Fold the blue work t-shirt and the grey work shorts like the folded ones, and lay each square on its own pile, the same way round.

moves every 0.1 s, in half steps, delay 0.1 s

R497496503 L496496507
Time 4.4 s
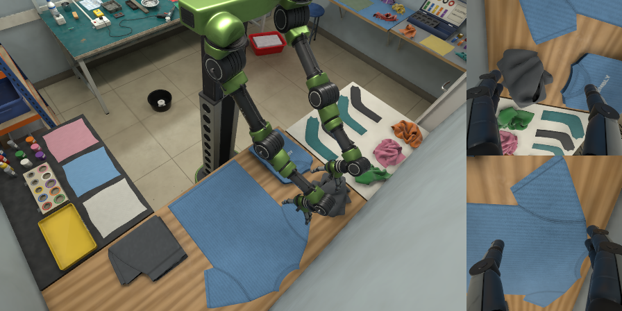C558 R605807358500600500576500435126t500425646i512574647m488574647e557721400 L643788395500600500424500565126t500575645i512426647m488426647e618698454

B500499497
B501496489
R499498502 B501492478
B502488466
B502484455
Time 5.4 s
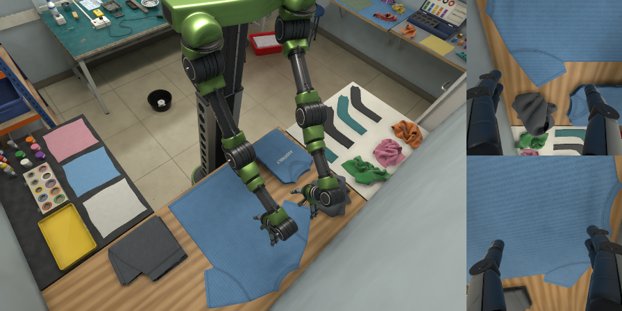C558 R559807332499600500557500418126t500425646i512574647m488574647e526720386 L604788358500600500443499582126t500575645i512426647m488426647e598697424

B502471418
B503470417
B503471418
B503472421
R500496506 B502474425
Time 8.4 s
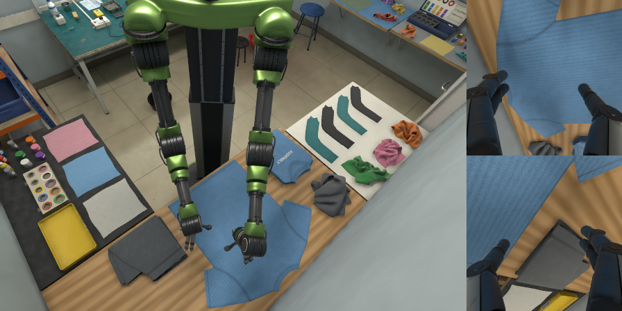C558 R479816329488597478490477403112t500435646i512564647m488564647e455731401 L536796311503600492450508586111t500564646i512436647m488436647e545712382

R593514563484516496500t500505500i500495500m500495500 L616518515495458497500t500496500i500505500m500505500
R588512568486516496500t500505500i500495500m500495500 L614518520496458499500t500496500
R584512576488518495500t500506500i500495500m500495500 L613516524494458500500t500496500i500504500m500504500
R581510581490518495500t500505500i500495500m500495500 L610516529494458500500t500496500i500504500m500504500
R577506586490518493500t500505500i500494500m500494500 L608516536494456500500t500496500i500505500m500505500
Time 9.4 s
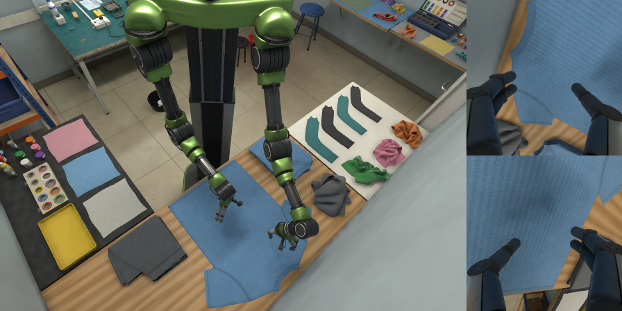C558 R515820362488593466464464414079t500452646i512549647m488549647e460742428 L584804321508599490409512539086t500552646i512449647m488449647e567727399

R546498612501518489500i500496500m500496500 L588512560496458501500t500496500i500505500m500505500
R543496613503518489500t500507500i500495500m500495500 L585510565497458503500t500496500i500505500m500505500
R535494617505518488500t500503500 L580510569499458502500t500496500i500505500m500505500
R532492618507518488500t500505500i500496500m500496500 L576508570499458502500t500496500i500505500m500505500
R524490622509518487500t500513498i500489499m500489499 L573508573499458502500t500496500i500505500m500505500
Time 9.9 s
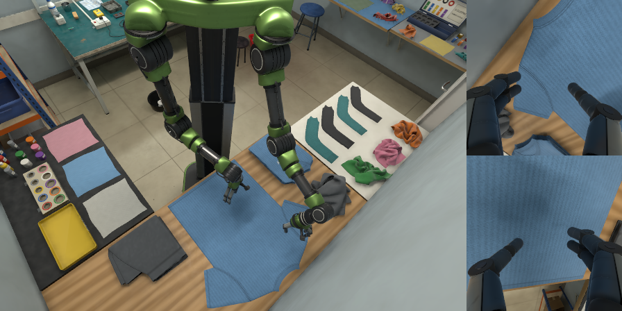C558 R525820385490594469450468420069t500457645i512544647m488544647e455745439 L604807334509599490401510509073t500547646i512456647m488456647e574733411

R520488621511518488500t500505500i500495500m500495500 L570506576497458503500t500495500i500505500m500505500
R515484625513518488500i500499500m500499500 L564506579497458503500t500495500i500505500m500505500
R510482624516518489500t500504500i500496500m500496500 L560506580497458503500t500495500i500505500m500505500
R502482624516516489500t500501500i500497500m500497500 L554504580497460505500t500495500i500505500m500505500
R497480621518516491500t500504500i500496500m500496500 L550502579497460505500t500495500i500505500m500505500
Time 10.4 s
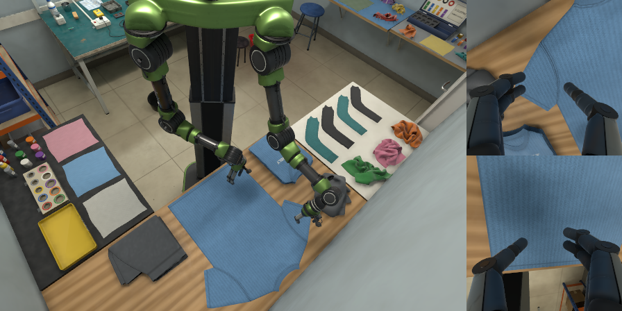C558 R530817412494597478437479425053t500466645i512536646m488536646e446747448 L619809350509599492403507478059t500540646i512463647m488463647e576738423

R493480614519514493500t500511498i500491499m500491499 L542502575497462505500t500495500i500504500m500504500
R490478605519512493500t500502500i500495500m500495500 L537500571499466502500t500495500i500504500m500504500
R488480595517510495500t500503500i500496500m500496500 L528500563499470502500t500497499
R486480583515510496500t500497502 L523500558499472502500t500491498i500508499m500508499
R485482573513508496500t500502500 L518498549499476502500t500497500i500502500m500502500
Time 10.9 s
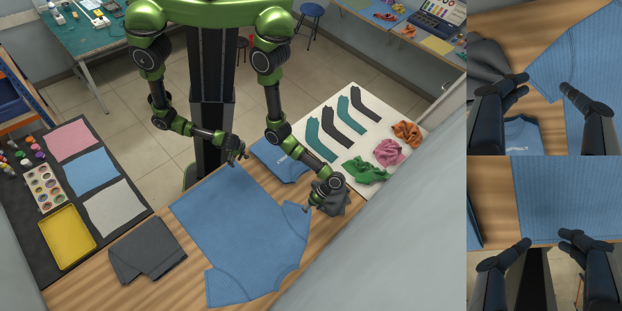C558 R529813435498600490429492430041t500471645i512529646m488529646e436748453 L628809365508599492412503453046t500533645i512469647m488469647e574741433

R488482562513508496500t500499501 L515498544499480502500t500492499i500506499m500506499
R487486549512506499500t500503499i500498500m500498500 L512498534499484502500t500501501i500499500m500499500
R491488540510504499500t500499500i500499500m500499500 L508498529499488502500i500499500m500499500
R491492527 L504500522501492502500
R493494521504502499500 L502498514500494500500
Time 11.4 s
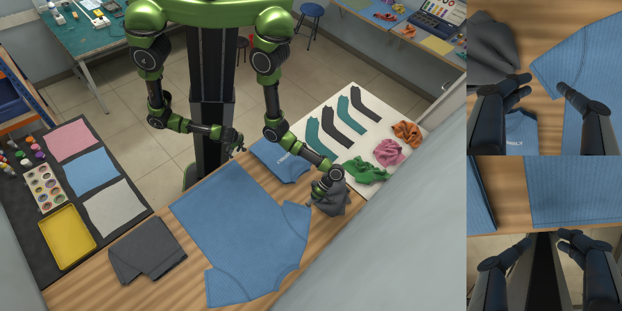C558 R527809446499600499426499433039t500472645i512528646m488528646e430747454 L631809373507599492419501442039t500529645i512472646m488472646e573743438

L500498508
hold
hold
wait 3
R497498503 L497494503
hold
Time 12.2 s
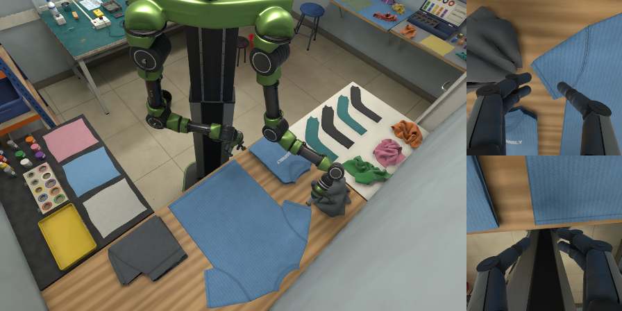C558 R527809448500600500425500434040t500471645i512528646m488528646e429747454 L631809374507599492420501440040t500529646i512472646m488472646e572743439

hold
L497498503
hold
hold
R499504502 L499502502
R499516502e500516500 L499514502e500516500
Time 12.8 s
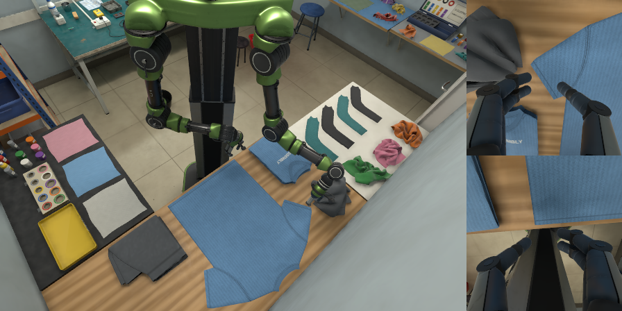C558 R526809448500600500425500434040t500471645i512528646m488528646e429747454 L631809374507599492420501440040t500529646i512472646m488472646e572743439

R497534503e500534500 L497532503e500534500
R496552501e500550500 L496550501e500550500
R496562501e500554500 L496560501e502554499
R498562501e500554500 L498560501e502552499
R499556502e500552500 L499554502e502552499
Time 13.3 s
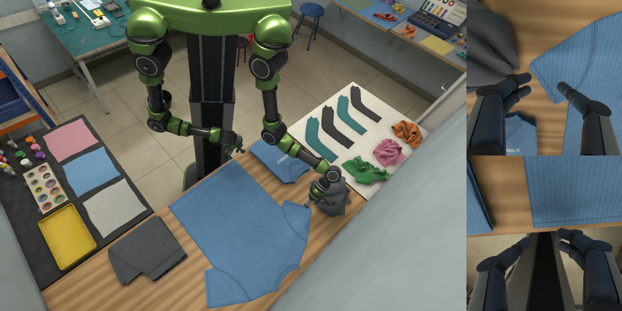C558 R526818448500600500425500434040t500471645i512528646m488528646e429754454 L631818374507599492420501440040t500529646i512472646m488472646e572750439

R499546502e500552500 L499544502e500552500
R499530502e498546501 L499530502e498546501
hold
hold
hold
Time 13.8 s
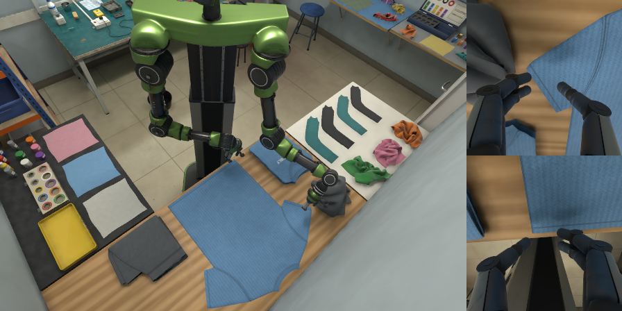C558 R526826448500600500425500434040t500471645i512528646m488528646e429764454 L631826374507599492420501440040t500529646i512472646m488472646e572760440

hold
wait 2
R498504501 L498500501
R496506501 L496504501
R496514501 L496512501
R496520501 L496518501501500502500
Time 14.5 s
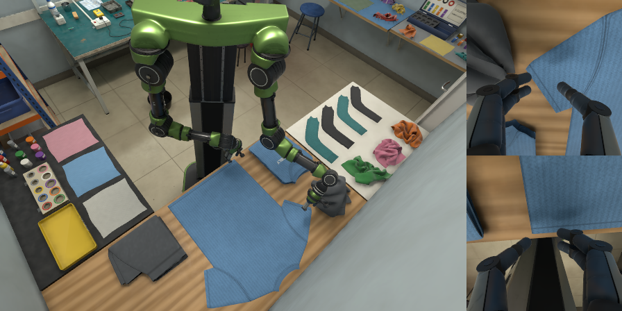C558 R526826448500600500425500434040t500471645i512528646m488528646e429764454 L631827374507599492420501440040t500529646i512472646m488472646e572760439

R498530501 L498528499
R498538501 L498534499
R498544501 L498540499502500501500
R496546501 L498544499
R496546501 L497544497
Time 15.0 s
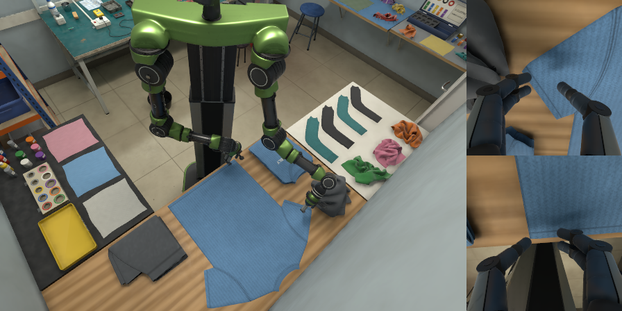C558 R526834448499600500425500434040t500471645i512528646m488528646e430764454 L631834374505600493420500440040t500529646i512472646m488472646e574760438

R496544499 L497542497502500499500
R496538499 L498534499
R498530501 L496528501
R498520501 L496520501501500502500
R499514502 L498512501
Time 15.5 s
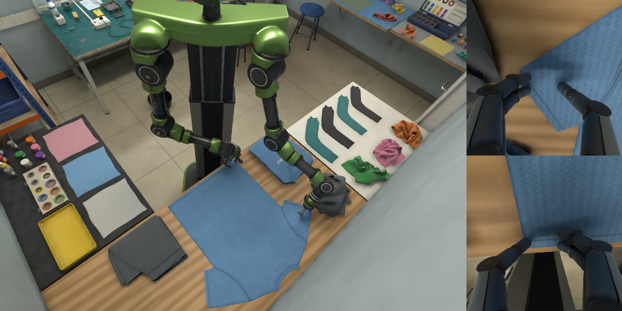C558 R526842448500600500425500434040t500471645i512528646m488528646e431764454 L631842373505600495420501440040t500529646i512472646m488472646e576758436

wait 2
L498500501
R498500501i500500501m500500501
hold
Lm500500501
R498502501 L498502501504500501500
R498504501498500501500i500501500m500501500 L498502501507500502500
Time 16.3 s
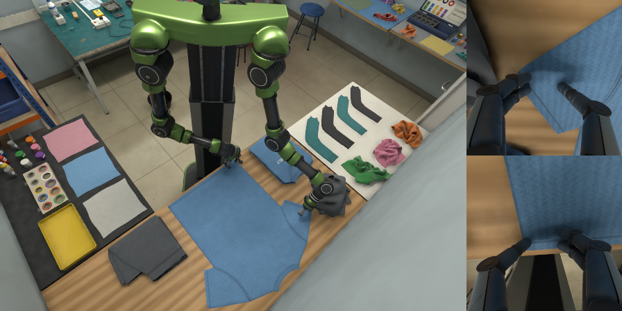C558 R526843448500600500425500434040t500471645i512528647m488528647e432764453 L631843373504600495420500440040t500529646i512472646m488472646e577758435

L500504500509500504500
R499506502 L500506500509500504500
L500506500509500504500
L498506501m500499500
hold
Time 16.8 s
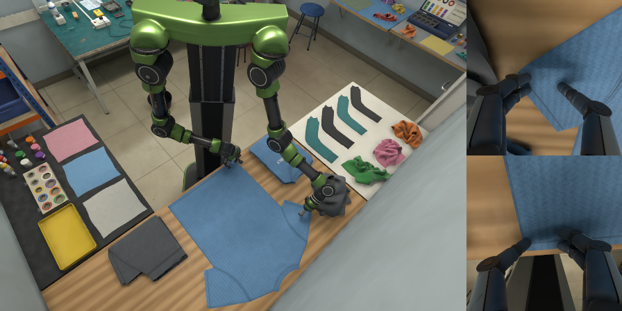C558 R526844448499600499425499434040t500471645i512528646m488528646e432764453 L631843373502600500420502440040t500529645i512472646m488472647e580756432

R498504501500500500500
Rt500500501
hold
Rm500502501
Rm500501500 Lt500498501i500502501m500502500
R496506499t500505499i500496500m500496500 L496504501t500495499i500504500m500505499
Rt500511497i500492498m500492498 Lt500488497i500509498m500510498
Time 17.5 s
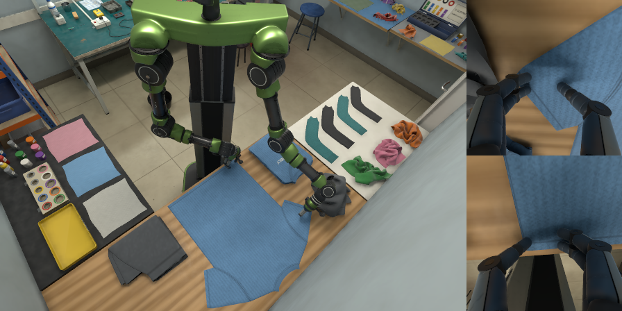C558 R526844448499600499425499434040t500471646i512528647m488528646e432764453 L631843372501600502420502440039t500529645i512472647m488472647e581756431

R493504498t500518494i500486497m500486497 L496504499t500480493i500515495m500516495
R495504497t500521492i500482495m500483495 L496502499t500479493i500517495m500517495
R495502497m500486496 L493500498
R493500498t500507498i500492498m500492498 Lt500495500i500506500m500506500
Rt500500502i500498501m500498501 L493496498t500501503i500501502m500501502
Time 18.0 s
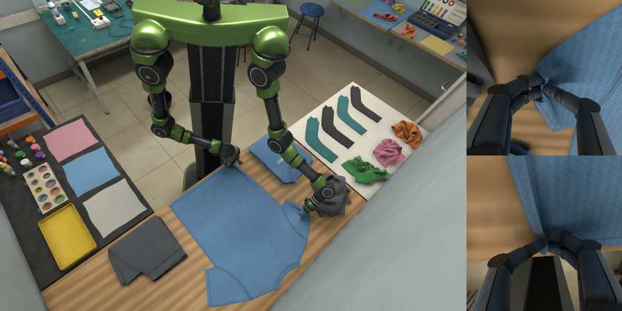C558 R525844447499600499425499434001t500493638i512511642m488511642e431764453 L630844372501600502420502440000t500506638i512490642m488491642e580756431

R493498498t500498503i500500501m500500502 L493496498t500503503i500499502m500499502
R493500498t500498503i500500501 L493498498t500505503i500497502m500497502
R493500498 L493498498t500507503i500496502m500495502
R493500498 L493498498t500508504i500495503m500494503
R493500498t500502500i500498500m500499500 L493498498i500496502
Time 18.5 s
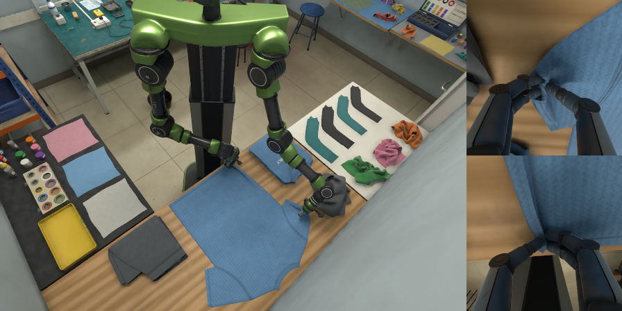C558 R524844446499600499425499434003t500490642i512511644m488511644e431764454 L629844371502600502420503440006t500512643i512488645m488488645e580756431

R493500498t500505499i500496500m500496500 L493500498t500500501i500501500m500501500
R495500497t500507498i500494499m500494499 L493502498t500493498i500506498m500506498
R495500497t500511495i500491497m500491497 L491502498t500487495i500511496m500511496
R495502497t500513493i500489496m500489496 Lt500483492i500514494m500514494
R493502498t500514493 L494498500t500485493i500513495m500513495
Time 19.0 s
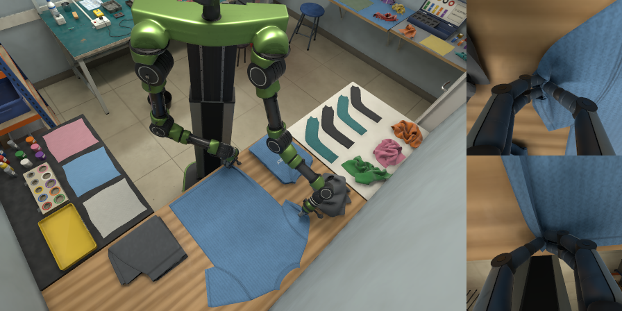C558 R523844445499600499425499434000t500493642i512508644m488509644e430764454 L628844370502600502420503440000t500506642i512492644m488492644e579756431

R493500498t500515492i500489495m500488495 L494498500t500487493i500512495m500512495
R493500498t500516492i500488495m500488495 L493498498t500486493i500513495m500513495
R493500498m500487495 L493498498t500485492i500513494
Lm500513494
Rt500517491i500487494m500487494 Li500513494m500513494
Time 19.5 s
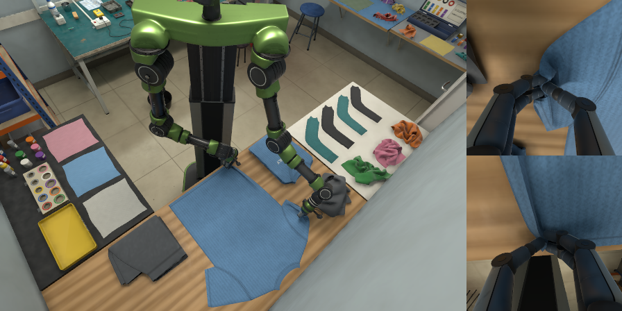C558 R522844445499600499425499434000t500493642i512507644m488508644e429764454 L627844370502600502420503440000t500506642i512493644m488494644e579756431

hold
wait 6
R498500501 L498494501
R498498501 L496488501
R498494499 L495478497
R496490499 L493466496
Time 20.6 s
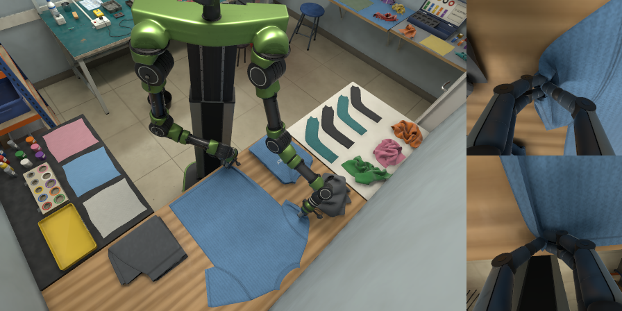C558 R522844444499600499425499434000t500493642i512507644m488507644e429764454 L627843370502600502420503440000t500506642i512493644m488494644e578757431

R496484499 L490452493498500499500
R493482498 L485442490
R493480496 L479436485i500513494
R490478495 L476432480500498500500
R490478495 L472432475498498499500
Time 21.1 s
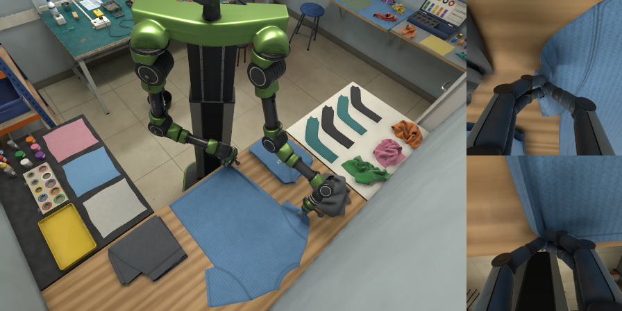C558 R521840444499600499425499434000t500493642i512507644m488507644e428764455 L624832367502600501420502440000t500505642i512494644m488494644e574758434

R488478493 L467434472
R487480491 L462438469498498499500
R487480491 L459440466
R485482490 L456444463498498499500
R484482488 L454448461
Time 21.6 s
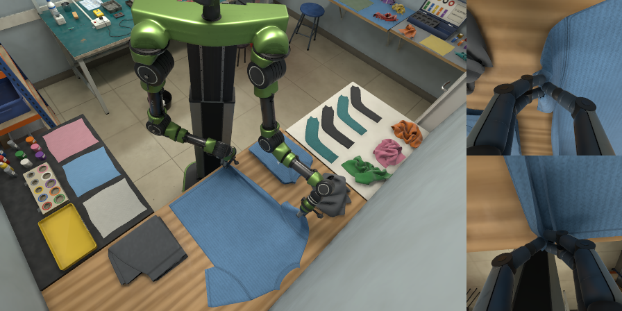C558 R519836442499600499425499434000t500493642i512507644m488507644e426764456 L617819361503600500421503439000t500505642i512494644m488494644e570760434

R482484488 L451452458498498499500
R482486488 L448458457498498499500
R484488486 L448464455496498499500
R484490486 L448470457496498499500
R484492488 L455476461
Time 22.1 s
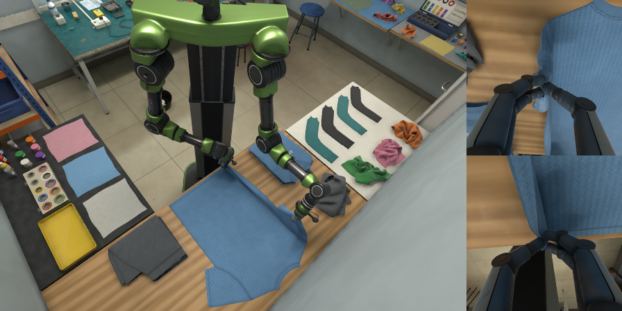C558 R516833439499600499425499434000t500493642i512507644m488507644e423763458 L606810351504600498422502438000t500505642i512494644m488494644e567760433

R487494491 L462482469498498499500
R490496495 L473488479
L482494487
R496498499 L490496493498500501500
hold
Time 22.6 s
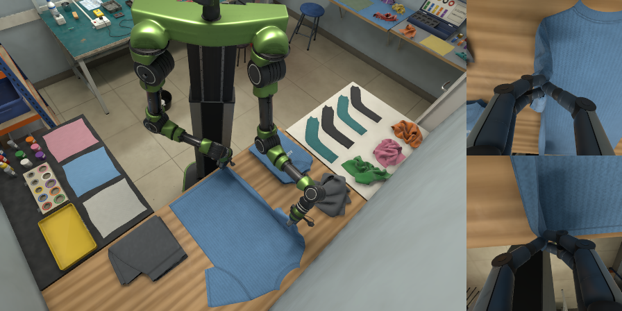C558 R514832437499600499425499434000t500493642i512507644m488507644e422763459 L600807345505600497422502437000t500505642i512494644m488494644e565760431

hold
hold
hold
hold
hold
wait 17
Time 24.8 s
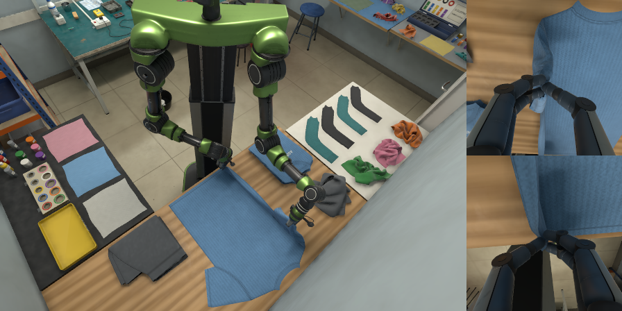C558 R513832437499600499425499434000t500493642i512507644m488507644e422763459 L599807345505600496422502437000t500505642i512494644m488494644e565760431

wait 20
L496498499
R496498499 L491496496
R493498498 L484496488
R490498495 L476494480498498499500
R490498493 L467496472
R487498489 L457496465498498499500
